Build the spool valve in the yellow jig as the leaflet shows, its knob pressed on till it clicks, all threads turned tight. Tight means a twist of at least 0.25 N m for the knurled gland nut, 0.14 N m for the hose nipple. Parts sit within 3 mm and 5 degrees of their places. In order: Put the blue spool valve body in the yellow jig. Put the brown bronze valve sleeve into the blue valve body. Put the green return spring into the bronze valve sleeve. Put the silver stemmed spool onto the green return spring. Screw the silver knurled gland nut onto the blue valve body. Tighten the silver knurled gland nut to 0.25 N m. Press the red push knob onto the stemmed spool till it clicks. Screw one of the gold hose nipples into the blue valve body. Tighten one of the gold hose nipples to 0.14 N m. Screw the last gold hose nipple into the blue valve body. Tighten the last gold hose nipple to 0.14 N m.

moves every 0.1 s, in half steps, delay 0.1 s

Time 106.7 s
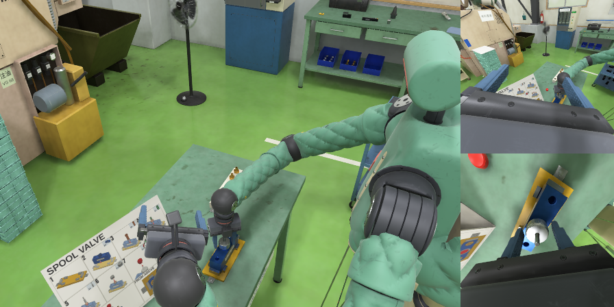C537 R495776475500600500596500528056e569739575 L467654397480519596595527515110e542745307

R503474501e487486500
R502452499e468456512
R503428501500500500494e454434521
R496422513505484502500e446408531
R488432530512466505500e446392536
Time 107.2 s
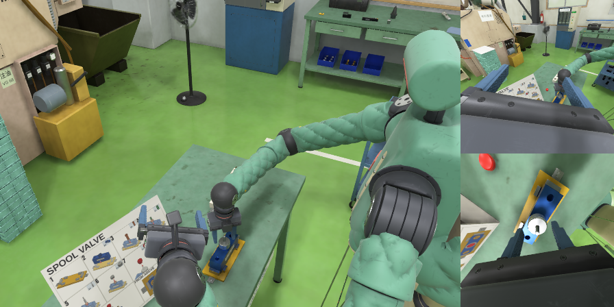C537 R495767475500600500596500528056e563731578 L467654397480519596595527515110e542745307

R480466546518448509500e465410533
R476502555522436513500e485434532
R472520556522432518500e497444535
R470524556520430521500
R469526554515432521500
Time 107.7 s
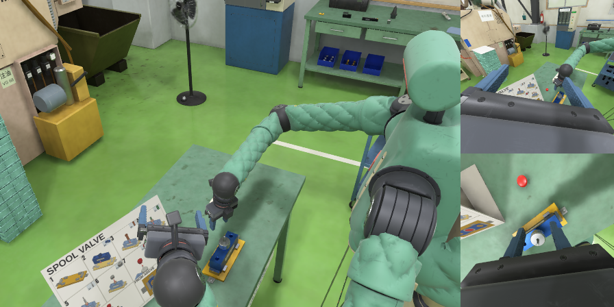C537 R488762488483597515567500575050e558706592 L467654397480519596595527515110e542745307

R467528550513432525500
R463534546508436525500
R457546544506438526500e538484539
R454558534504450521500
R457562522501464515500
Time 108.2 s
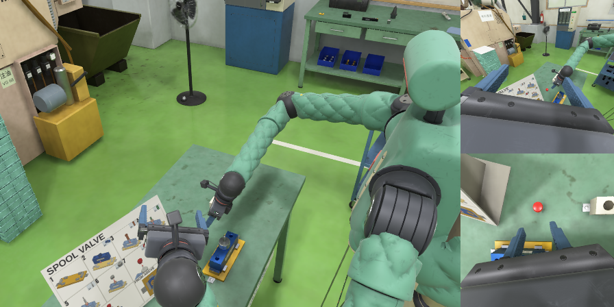C537 R478771499457590507517500599050e566701602 L468654397480519596595527515110e542745307

R468548512500480509500
R482532505
R493514499
hold
hold
